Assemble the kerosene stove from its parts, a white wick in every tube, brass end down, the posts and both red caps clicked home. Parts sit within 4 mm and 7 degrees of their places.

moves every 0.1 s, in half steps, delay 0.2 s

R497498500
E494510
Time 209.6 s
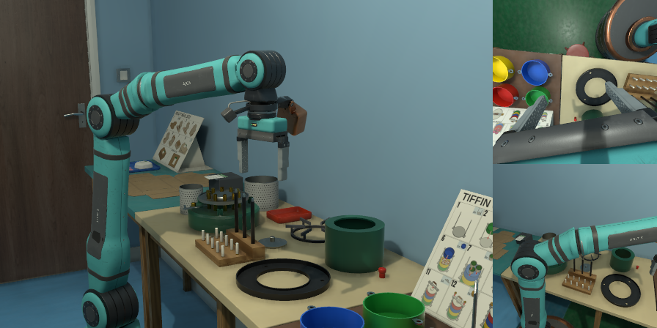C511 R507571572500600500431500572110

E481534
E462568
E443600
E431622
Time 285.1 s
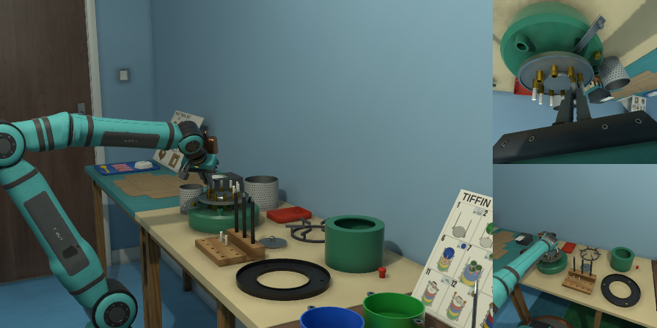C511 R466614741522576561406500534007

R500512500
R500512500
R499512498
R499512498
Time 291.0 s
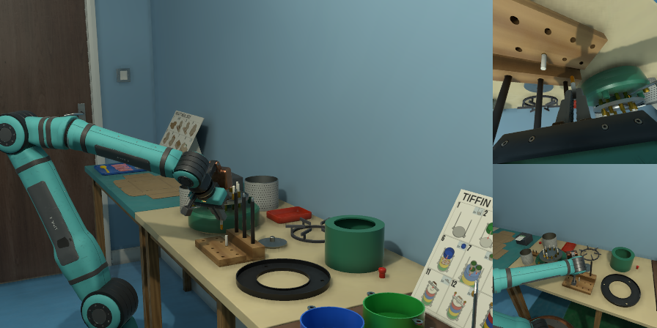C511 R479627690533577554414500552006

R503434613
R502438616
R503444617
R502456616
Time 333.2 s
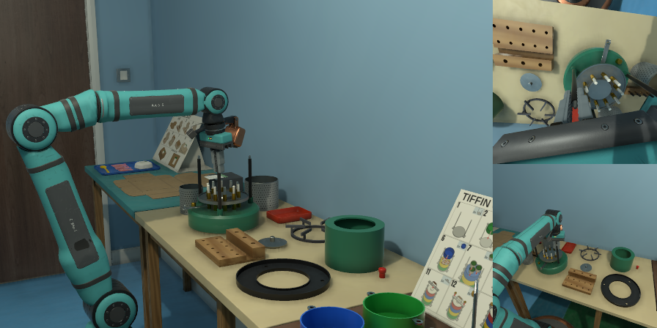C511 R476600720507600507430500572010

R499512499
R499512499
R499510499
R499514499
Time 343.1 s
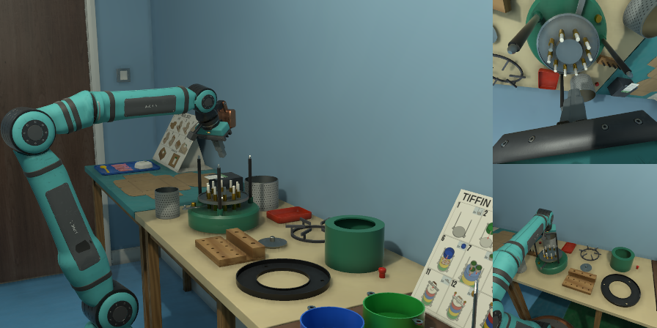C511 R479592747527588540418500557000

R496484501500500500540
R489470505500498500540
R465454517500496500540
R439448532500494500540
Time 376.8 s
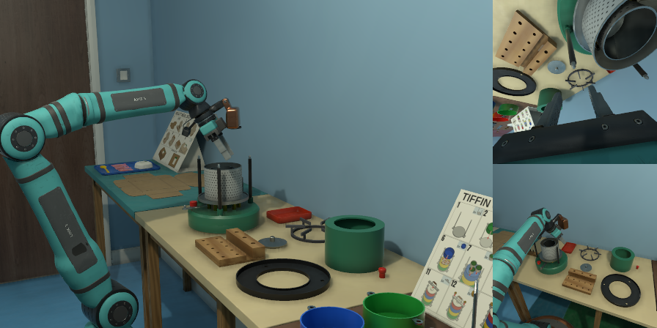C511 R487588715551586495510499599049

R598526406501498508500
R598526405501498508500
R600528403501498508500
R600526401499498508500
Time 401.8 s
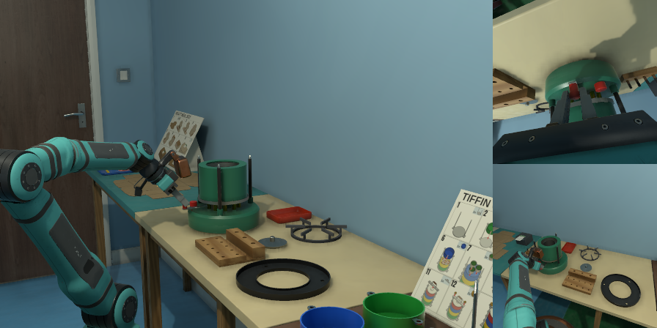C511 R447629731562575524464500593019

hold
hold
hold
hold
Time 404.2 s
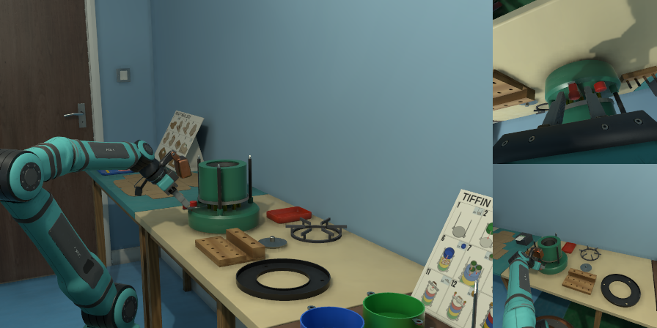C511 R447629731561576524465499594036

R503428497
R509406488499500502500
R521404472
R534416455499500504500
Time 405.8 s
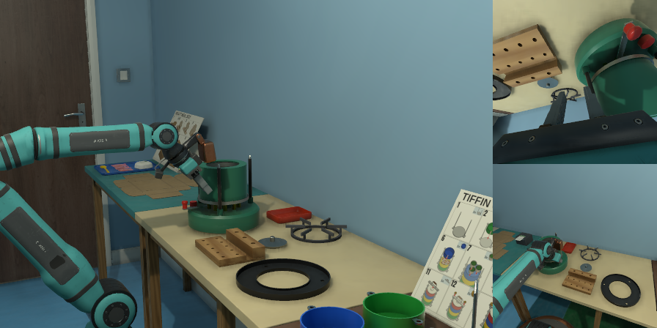C511 R469613706556580522464499593033

R614538450497502507500
R624540456495502507500
R628542468495500507500
R628542474495500507500
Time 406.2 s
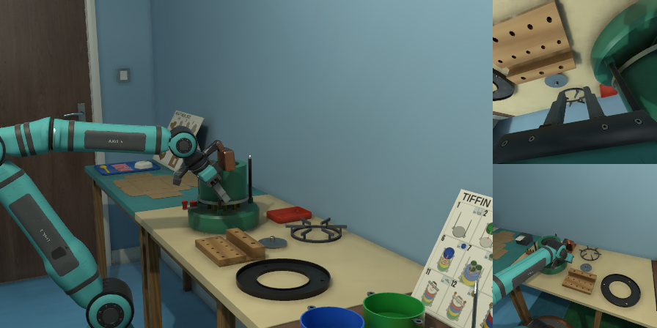C511 R484618697552583521464499593033

R620548482497500507500
R609556484497500507500
R586562488
R559564491
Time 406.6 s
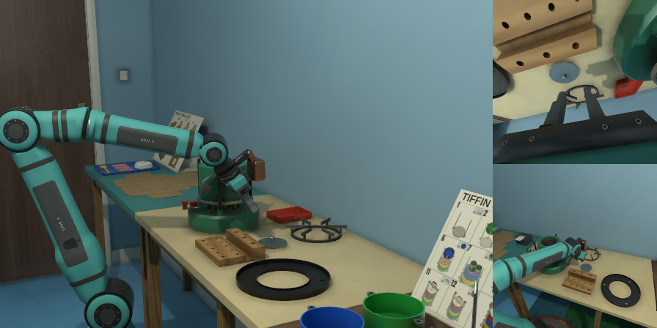C511 R505625693548585519464500593033

R533554493
R514542497
R504526500
R500512500
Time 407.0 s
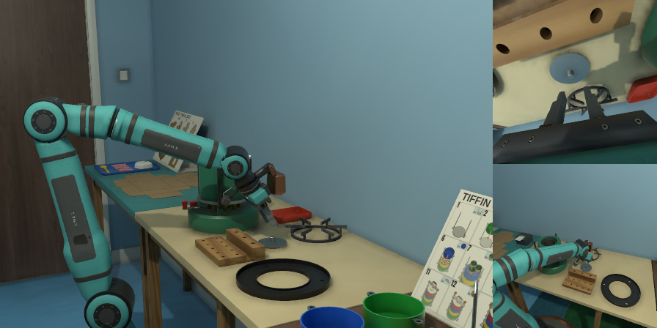C511 R518636691546587518464499593033

R498502499499500502500
hold
hold
hold
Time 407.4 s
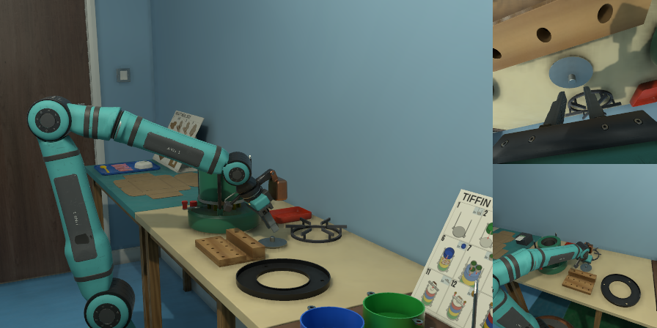C511 R519640691546587518464500593033

hold
hold
R498496499
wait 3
R499508497
R497520497
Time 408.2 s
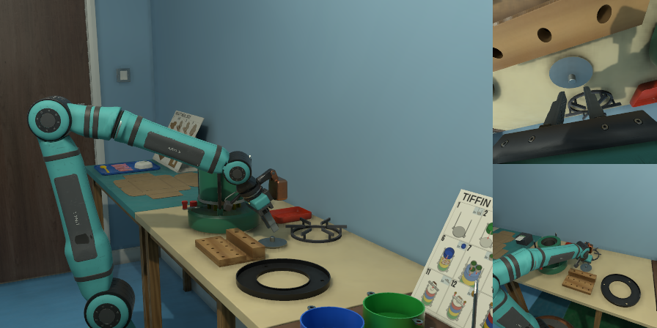C511 R519640691546587518464499593033

R499534497
R498540499
R498536499
R498526499
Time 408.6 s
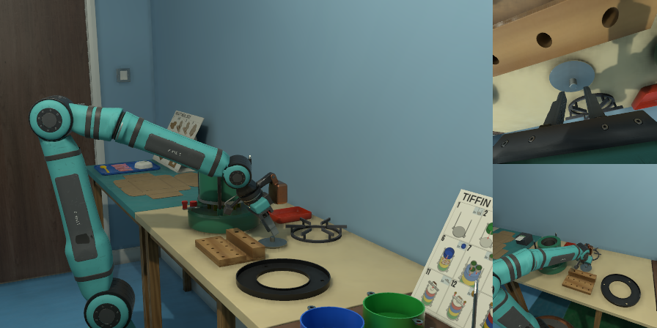C511 R519643691546587518464499593033

R498514499
hold
hold
hold
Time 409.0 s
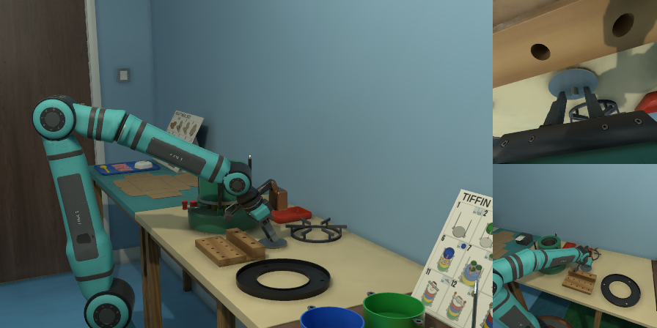C511 R519648691546587518464499593033

R498498499500500500467
hold
hold
hold
hold
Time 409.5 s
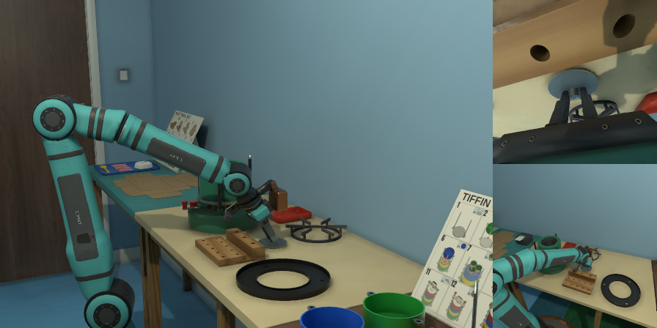C511 R519648691546587518464499593014

hold
R498490499
R498474499
R498448499
R498416499
R497388501
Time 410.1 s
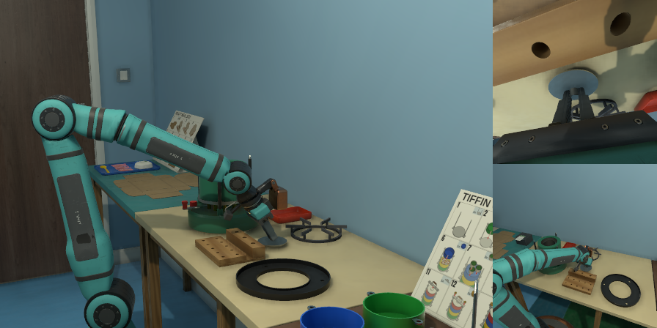C511 R519645691546587518464499593014

R494372504
R489366511
R484364519
R475366531
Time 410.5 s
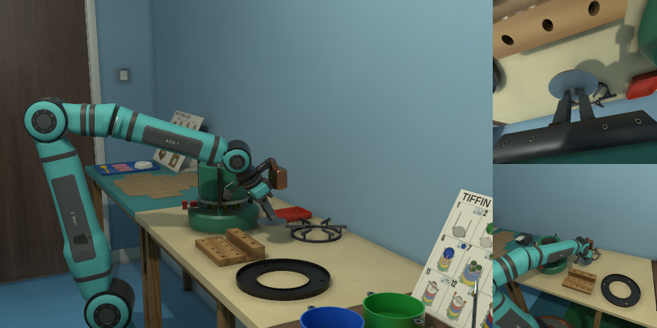C511 R518628691546587518464500593014

R468372543
R459382557
R448394568
R439410581
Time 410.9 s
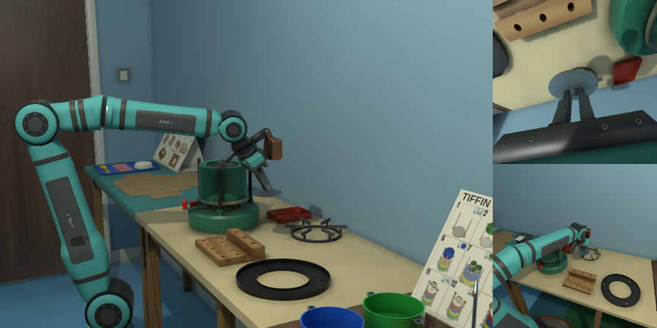C511 R514606697546587518464500593014

R433426592
R427440601
R424456604
R421464607
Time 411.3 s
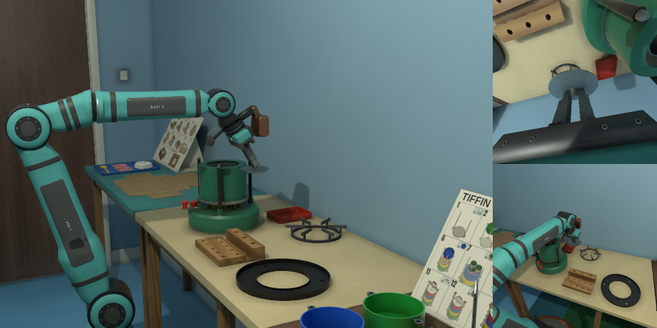C511 R504591711546587517464500593014

R420470609
R420480609
R423492606
R432508594
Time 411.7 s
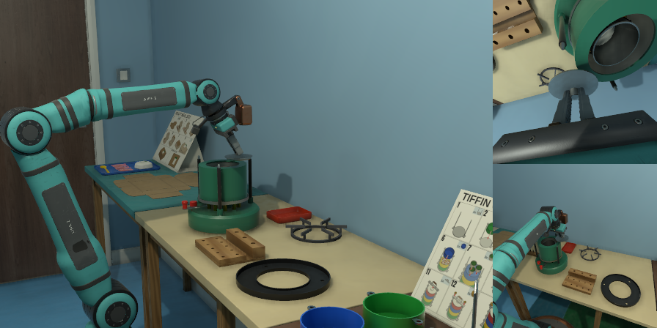C511 R491585729546587517464500593014

R445526576
R461536551
R477538527
R489528511
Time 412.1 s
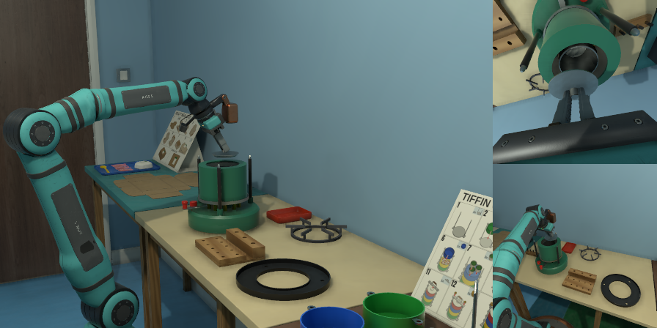C511 R481587744546587518464500593014

R495514502500500500500
hold
R498500499
hold
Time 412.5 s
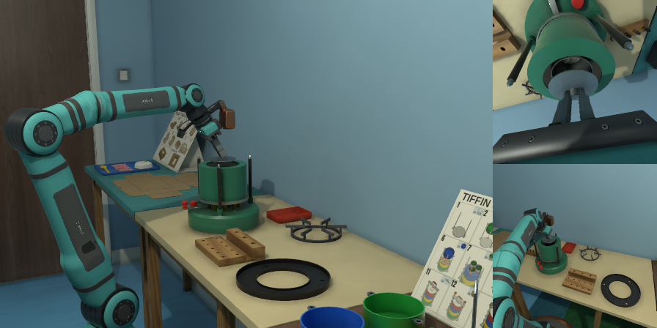C511 R479592746546587518464500593014

hold
R498508499
R500520500
R500528500
R498530499
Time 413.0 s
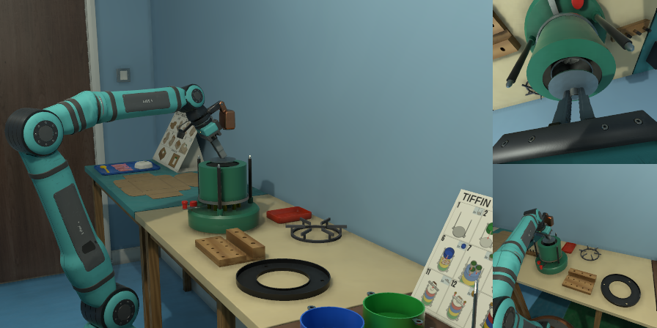C511 R479593746546587518464500593014

R498524499
R499520497
R499516497
R499512497
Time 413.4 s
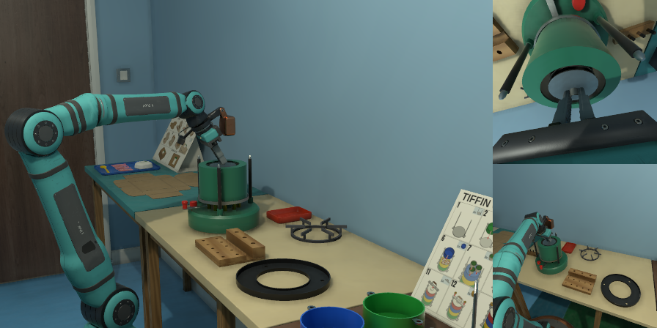C511 R479598747546587518464500593014

hold
R498502499
hold
hold
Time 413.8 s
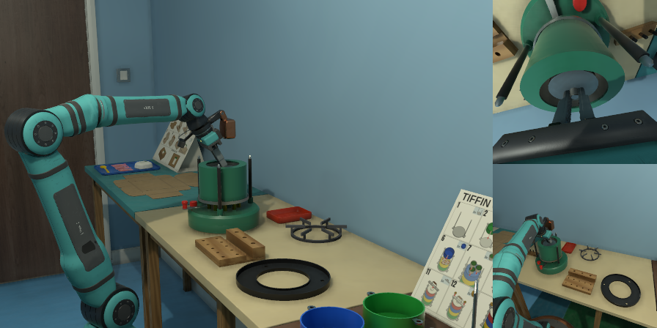C511 R479600746546587518464500593014

R498498499501500498500
hold
hold
hold
R499500497500500500516
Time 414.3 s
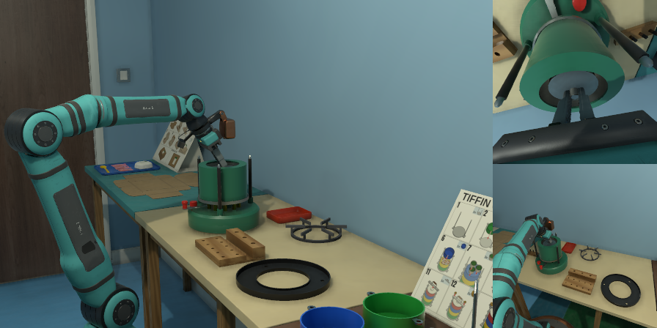C511 R479600747546587518464500593014

hold
hold
hold
hold
hold
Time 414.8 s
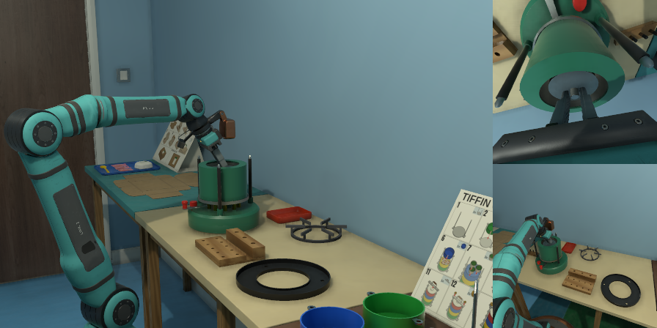C511 R479600746546587518464500593029

R498490499
R498474499
R500454494
R503432482
R510428457499502502500
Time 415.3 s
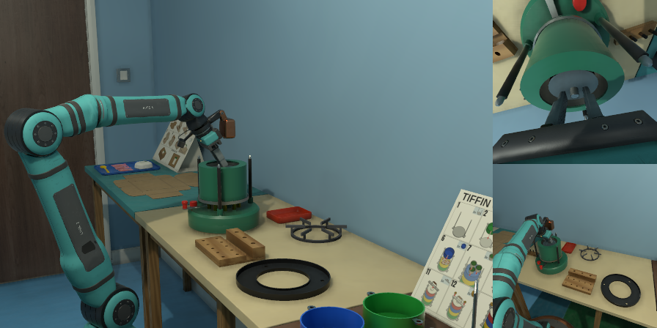C511 R479599747546587518464500593030

R520440426498504506500
R531468398497504507500
R536494381496504509500
R537516371497504509540
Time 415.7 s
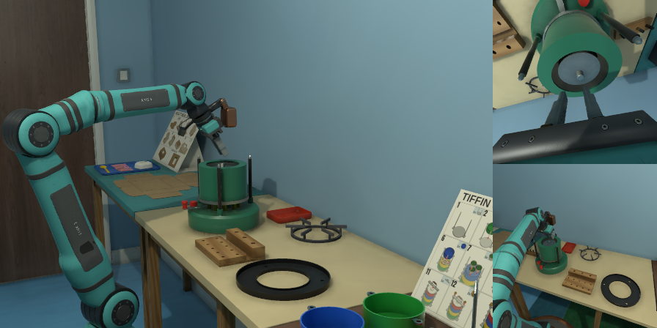C511 R480588741545587517465500594030

R537530369497506509540
R537536369497506508538
R537540371495506509500
R538542371495506509500
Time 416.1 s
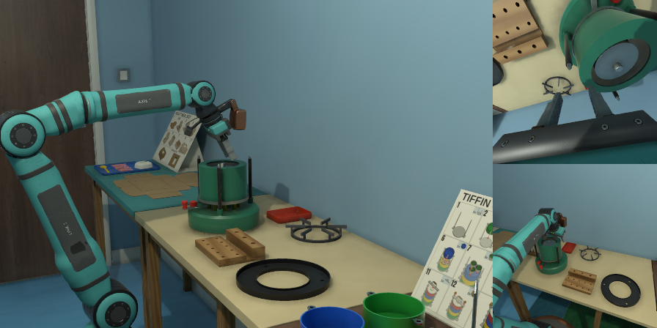C511 R487589720541590515467499594059

R539544372495506509500
R538544371495506509500
R539544372495506509500
R538544371495506509500
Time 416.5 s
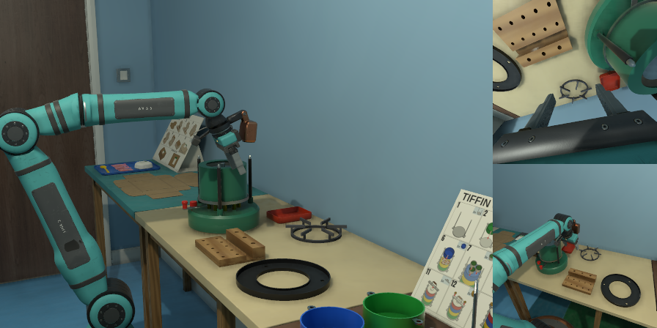C511 R493596699536592513470499595076

R537542371495506509500
R538544371495506509500
R537542369495504509500
R538544369495504509500
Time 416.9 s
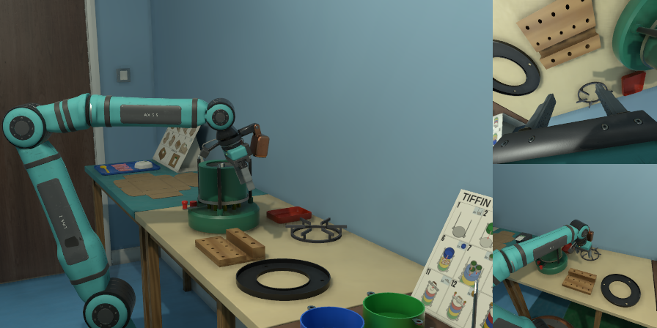C511 R500604678532594510473499596076

R537542371495504509500
R538544371496506509500
R537542371496506509500
R537544371496506509500
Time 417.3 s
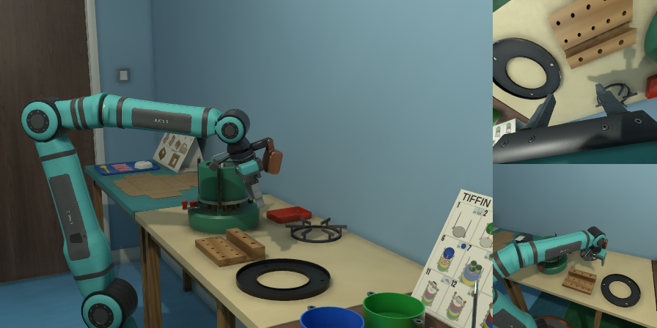C511 R506611657527596508475499597076

R537544371496506509500
R536544371496506509500
R537544373496504509500
R535546375496504509500
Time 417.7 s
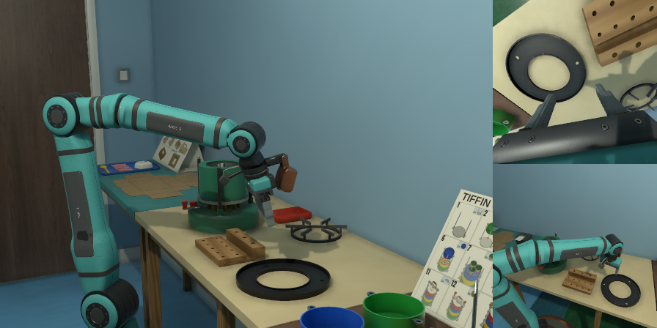C511 R513618635522597506478499598076

R536548375496504509500
R535554381496506509500
R532560390496504509500
R525566409497504507500
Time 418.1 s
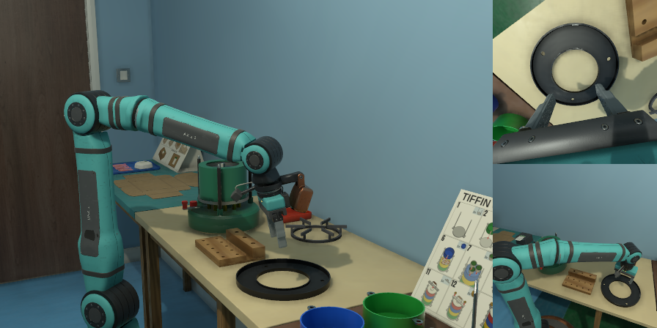C511 R519626614516599504481499598076

R519568430
R512560455500502502500
R504546476
R502530490
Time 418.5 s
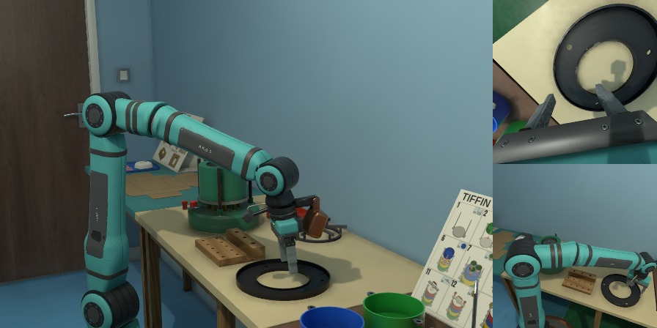C511 R525637598512599502483500599076

hold
hold
hold
hold
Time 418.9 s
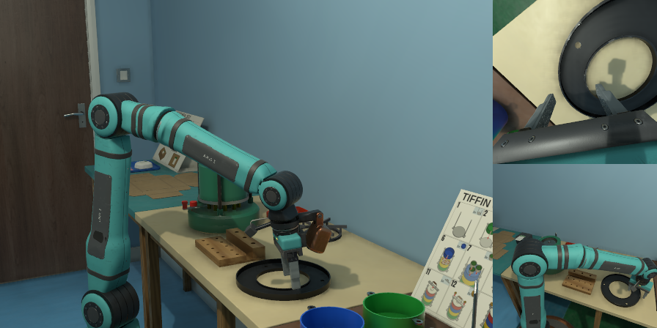C511 R525643594511599502484499599076

R498508500
R498518500500500502500
R498532500
R498538500
R498534500
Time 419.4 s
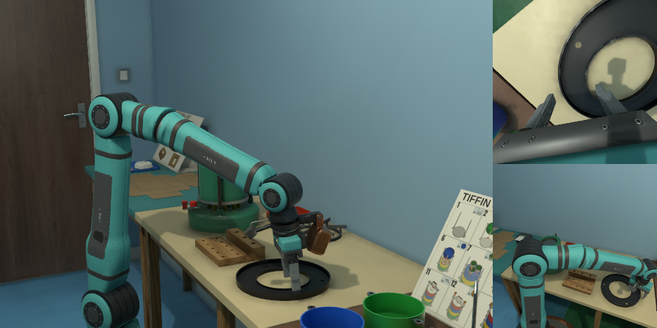C511 R526645594511599502484500599076

R498524500
R498512500
hold
hold
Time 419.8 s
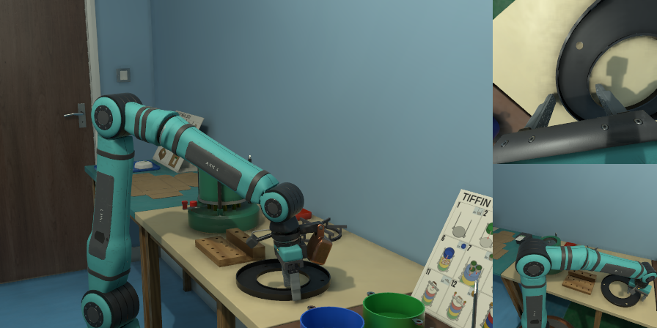C511 R526651594510599502484500599076

R498498500498500500460
R498498500498500500460
R498498500500500500460
R496498499500500500460
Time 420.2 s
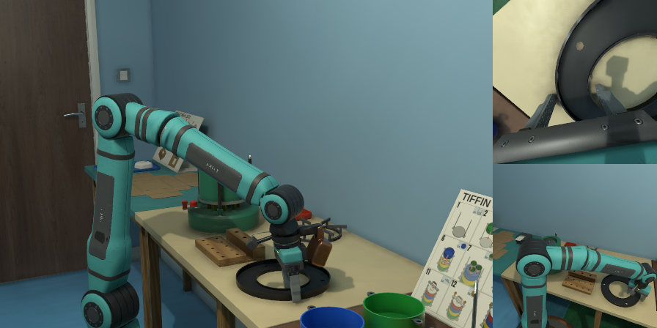C511 R526652594510599502484500599076

R498494500500500498490
R498482500500500498490
R498462502500500500490
R497428508500500500500
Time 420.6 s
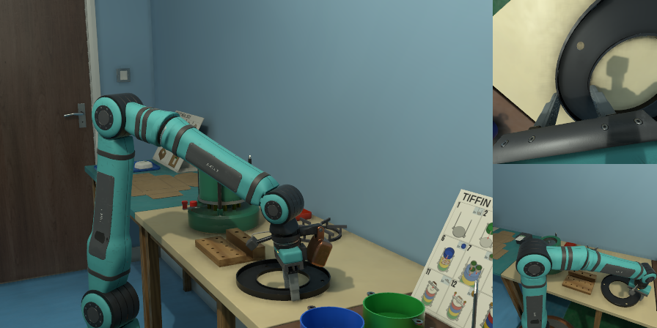C511 R526652594510599502483500599054

R493400515
R491378529502496500500
R486372544502494500500
R483374564502492500500
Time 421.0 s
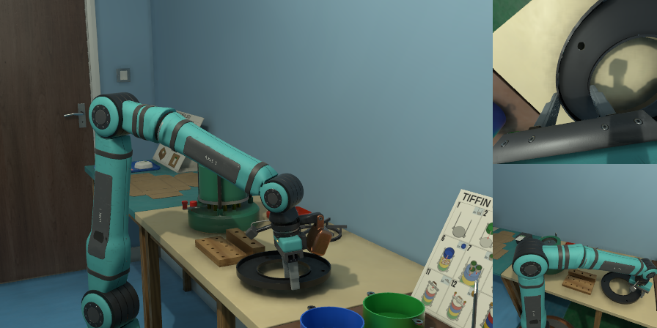C511 R526642595511599501483501599054

R479382577500492498500
R475394593502490500500
R474402601502488500500
R473414609502486500500
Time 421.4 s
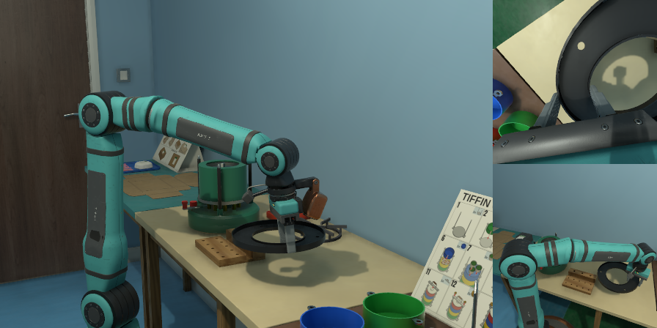C511 R523622605511599501479501598054

R471420615502486500500
R469428620502486499500
R468434624502486499500
R468442626503484499500
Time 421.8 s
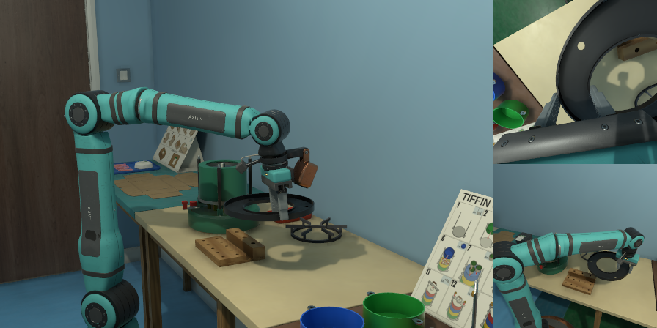C511 R519607622510599502472501596054

R467446628504484501500
R467450631504484501500
R466452631504484501500
R466454633502484501500
